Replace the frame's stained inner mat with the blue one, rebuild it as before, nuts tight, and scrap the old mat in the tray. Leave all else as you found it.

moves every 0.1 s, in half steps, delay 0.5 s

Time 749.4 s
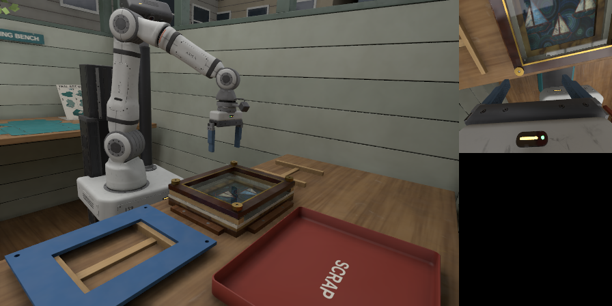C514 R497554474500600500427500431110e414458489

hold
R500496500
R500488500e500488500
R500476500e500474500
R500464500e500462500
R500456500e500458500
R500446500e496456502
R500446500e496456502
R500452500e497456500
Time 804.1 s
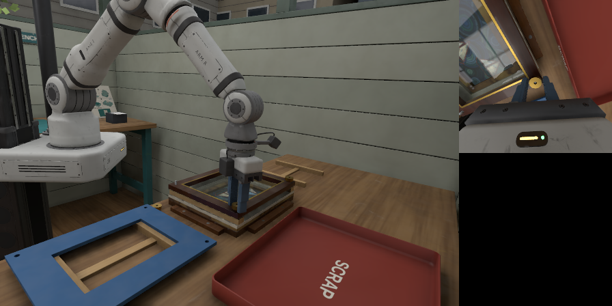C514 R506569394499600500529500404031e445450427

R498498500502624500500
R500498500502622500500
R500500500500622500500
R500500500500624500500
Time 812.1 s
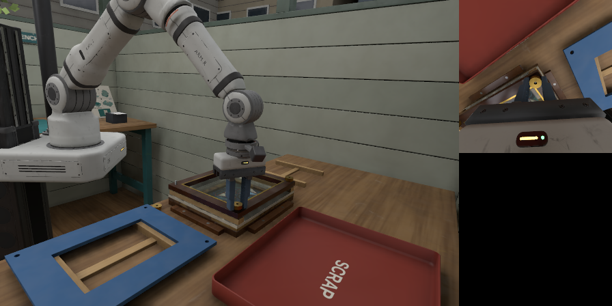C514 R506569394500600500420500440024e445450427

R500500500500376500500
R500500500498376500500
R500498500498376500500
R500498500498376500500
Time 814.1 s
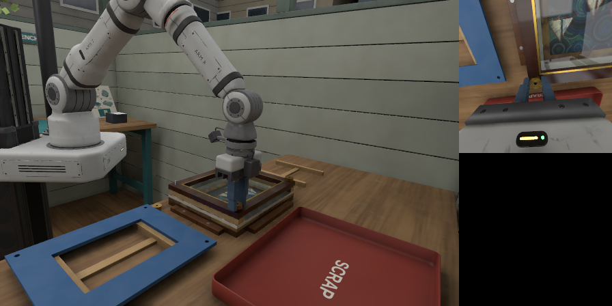C514 R506569394500600500570500572023e444450428

R498500500500624500500
R500500500500624500500
R500498500500622500500
R500500500500622498500
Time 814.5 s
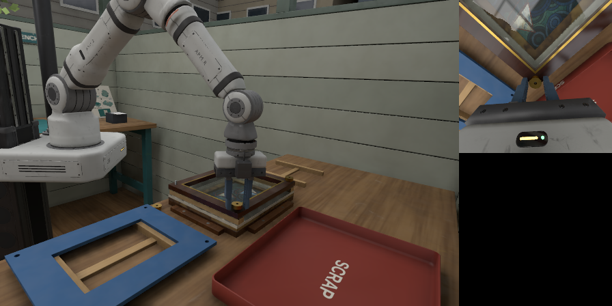C514 R507569394500600500600500496032e445450428

R500500500500624498500
R500500500502624500500
R500500500502624500500
R500500500500624500500
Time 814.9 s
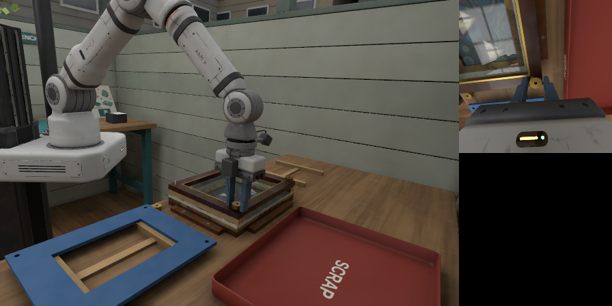C514 R507569394499600499559500419032e445450428

R498500500500624500500
R500500500500624500500
R500500500500624500500
R500500500500622498500
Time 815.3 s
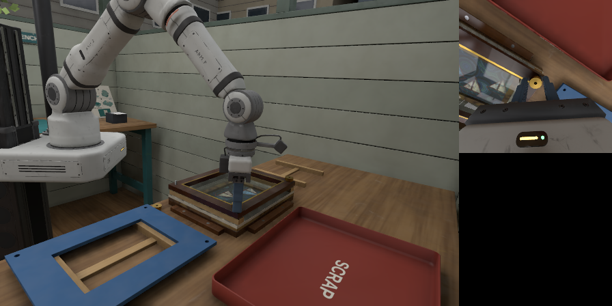C514 R507569394500600500485500401032e445450428

R500498500500622498500
R500498500502624500500
R500500500502624500500
R500500500500624500500
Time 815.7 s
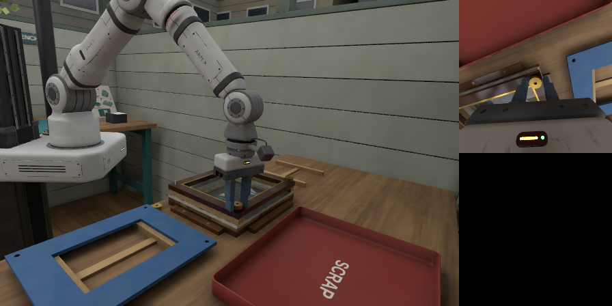C514 R506569394499600500413500450032e445450427

R498500500500624500500
R500500500500606500483
R500500500500524500500
R500500500500434500500
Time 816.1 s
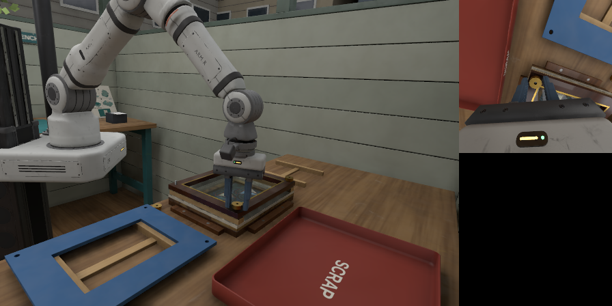C514 R507569394500600501412499547032e445450427

R500498500500386500500
R500498500500376500500
R500498500500376500500
R500498500500376500500
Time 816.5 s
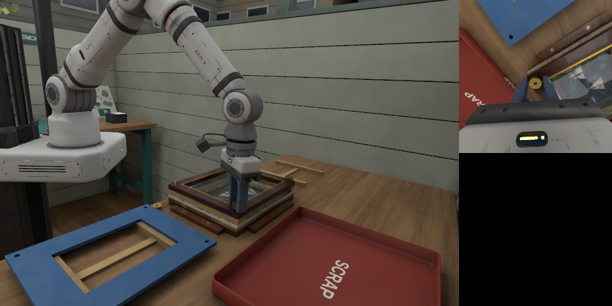C514 R506569394500600500466500594031e444450427

R500498500500376500500
R500498500500376500500
R500498500500376500500
R500500500500376500500
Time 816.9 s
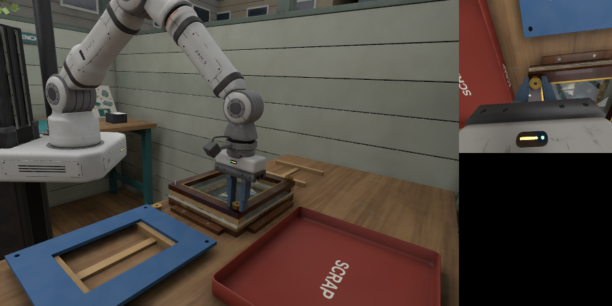C514 R507569394500600501417499555025e445450427

R500498500500378500500
R500498500500378500500
R500498500500376500500
R500498500500376500500
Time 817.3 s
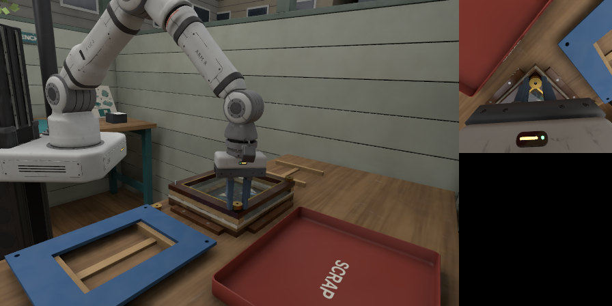C514 R506569394499600501405500469025e445450427

R500498500500376500500
R500500500500376500500
R500500500500376500500
R500498500500376500500
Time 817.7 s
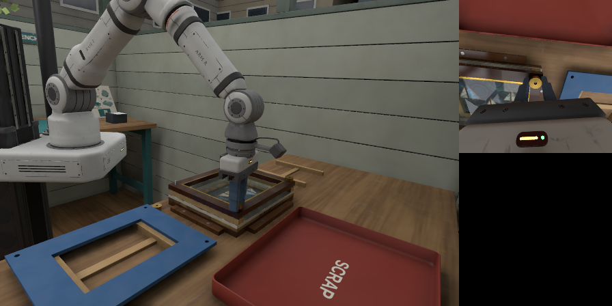C514 R506569394499600500475500403025e445450427

R500498500500376500500
R500498500500376500500
R500498500500376500500
R500500500500376500500
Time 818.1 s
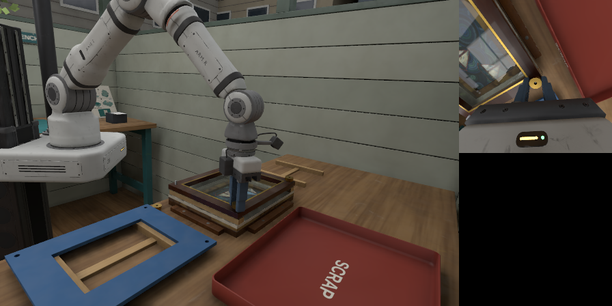C514 R506569394499600500560500420025e445450427

R500500500500378500500
R500500500500386500500
R500500500500426500500
R500500500500470500500
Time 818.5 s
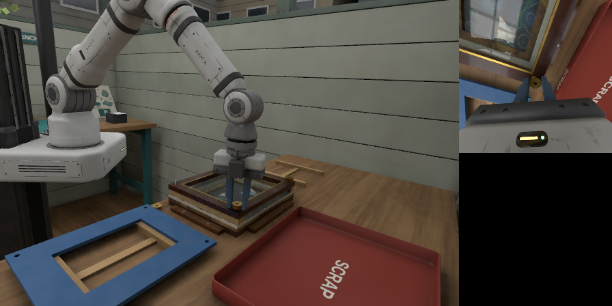C514 R506569394500600500600500497025e445450428

hold
hold
hold
hold
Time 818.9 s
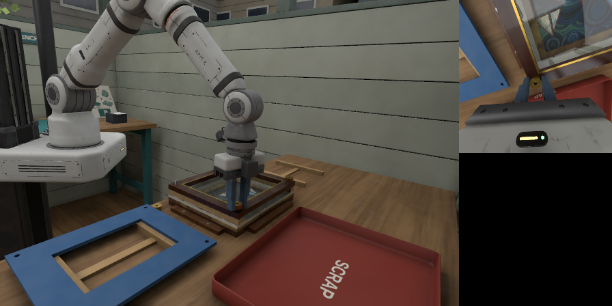C514 R507569394500600500569500572025e444450427

hold
hold
hold
R500502500500500500510
R500502500500500500506
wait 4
R500498500500526500500
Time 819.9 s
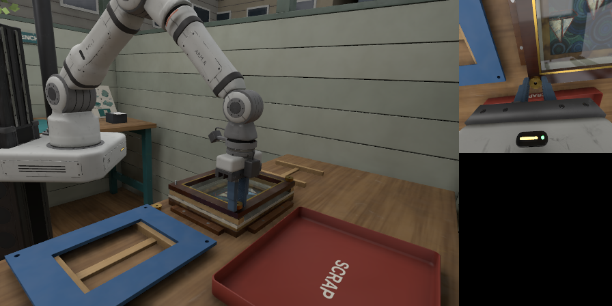C514 R507569394500600500565500576025e444450427

R500498500500570500500
R498498500500604500500
R498500500500614500500
R500500500500616500500
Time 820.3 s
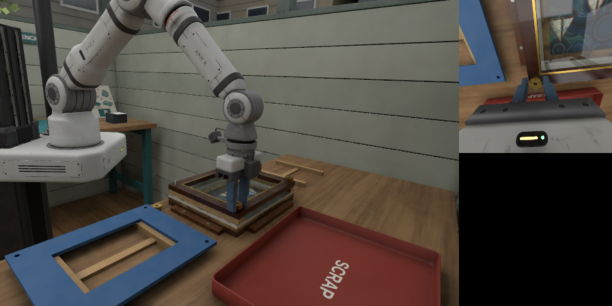C514 R507569394500600500565500576031e445450427

R500500500500616500500
R500500500500618500500
R500500500500618500500
R500500500500616500500
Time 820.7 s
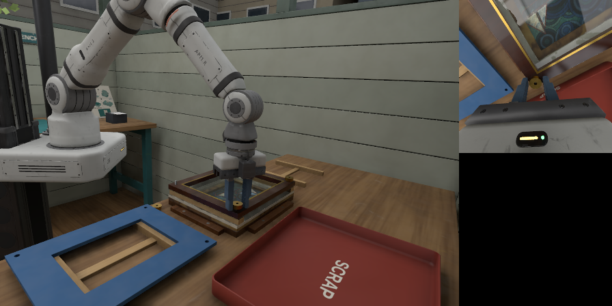C514 R506569394500600500598500522031e444450427

R500500500500616500500
R500500500500616500500
R500498500500616500500
R498498500500616500500
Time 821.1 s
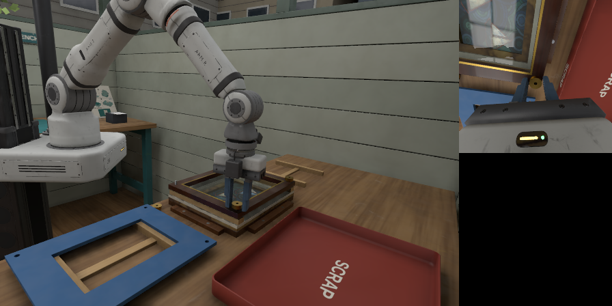C514 R506569394500600500587500450031e445450427

R498500500500616500500
R500500500500618498500
R500500500500618498500
R500500500502616500500
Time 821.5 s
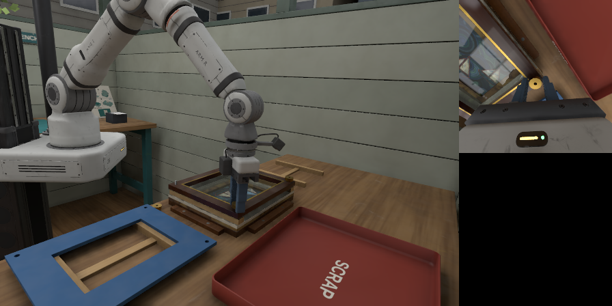C514 R507569394499600500520500402031e445450427

R500500500502616500500
R500500500500616500500
R500498502500616500500
R500498502500616500500
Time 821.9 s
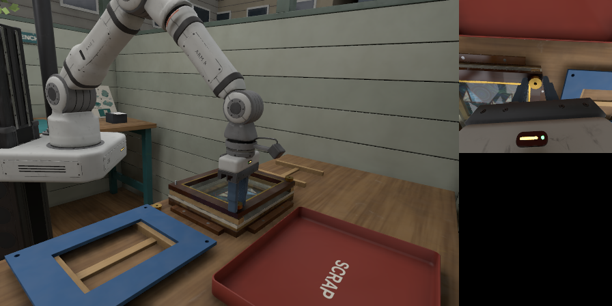C514 R507569394500600500440500420031e445450427

R500500500500618500500
R500500500500618500500
R500500500500616498500
R500500500500616498500
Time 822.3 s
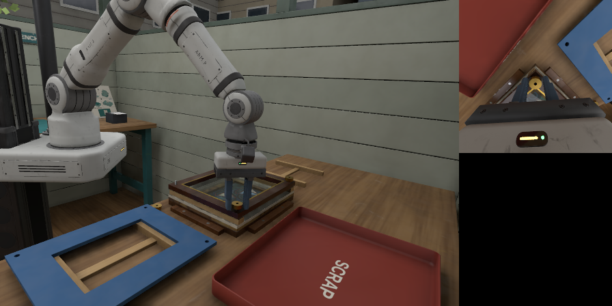C514 R506569394500600500400500492031e445450427

R500500500500616500500
R500498498500592500500
R500498500500546500500
hold
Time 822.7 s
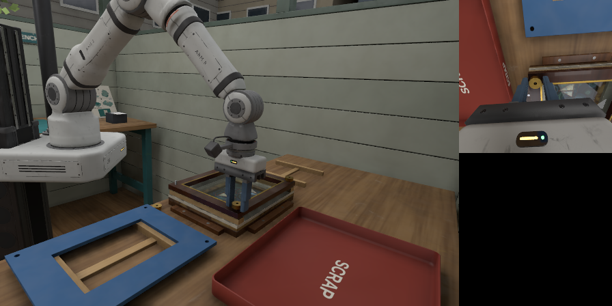C514 R507569394500600500435500576031e444450427

hold
R500500500500500500500
hold
hold
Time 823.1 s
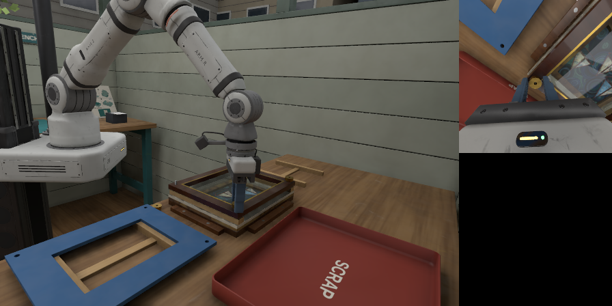C514 R507569394500600500492500600031e444450427

R500500500500500500469
hold
hold
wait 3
R500500500500474500500
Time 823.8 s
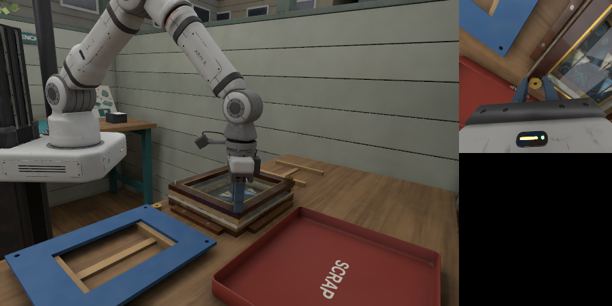C514 R507569394500600500493500600026e444450427

R500500500500430500500
R500500500500396500500
R500500500500386500500
R500500500500384500500
R500500500500384500500
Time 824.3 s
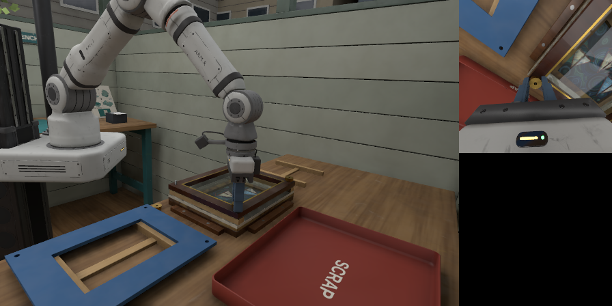C514 R507569394500600500491500600025e444450427

R500500500500382500500
R500500500498382500500
R500500500498384500500
R500500500500384500500
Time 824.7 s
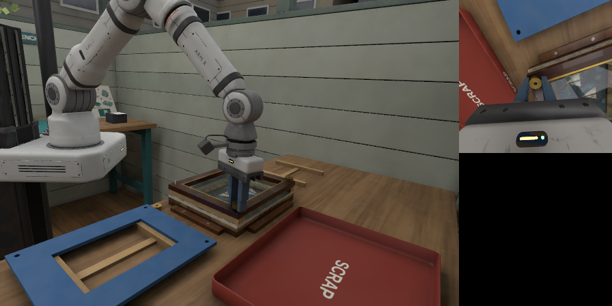C514 R507569394500600500435500576025e444450427

R500500500500384500500
R500500500500382500500
R500500500500382500500
R500500500498384500500
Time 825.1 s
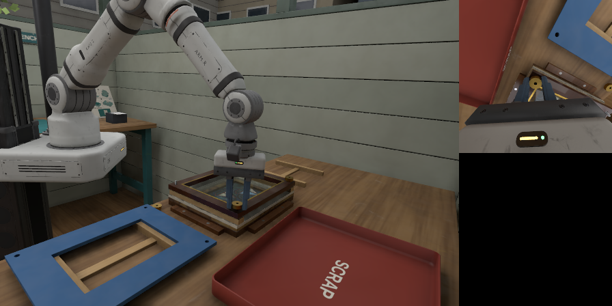C514 R506569394500600500400500501025e445450427

R500500500498384500500
R500500500500384500500
R500500500500384500500
R500500500498382500500
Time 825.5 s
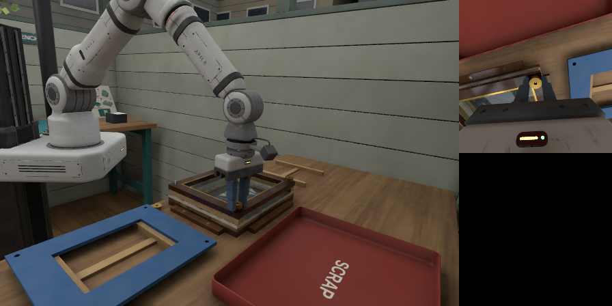C514 R506569394500600500433500426025e445450427

R500500500498382500500
R500498500498384500500
R500498500498384500500
R500498500498384500500
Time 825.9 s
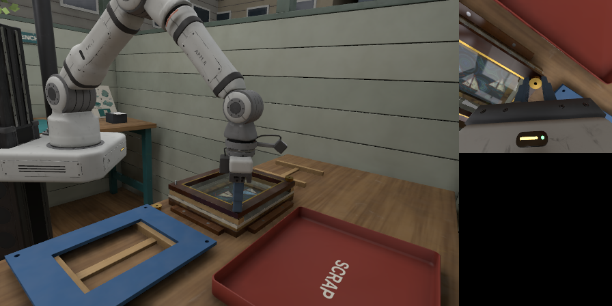C514 R506569394500600500521500402025e445450427

R500498500500384500500
R500498500500382500500
R500498500500382500500
R500496500500384500500
